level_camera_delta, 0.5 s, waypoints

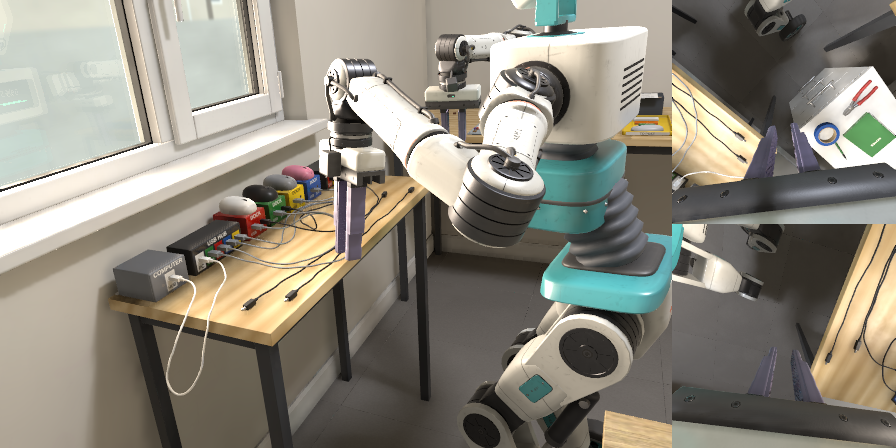R 275 343 1352, 4 99 11, -93 0 36, 25. L -11 341 785, -11 99 -6, 45 0 -89, 25. Base. Camera 471, -3 36 93, 100 9 0

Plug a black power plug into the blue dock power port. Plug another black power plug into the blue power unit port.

R499500499500500500500 L500500498500500500500 B543500494
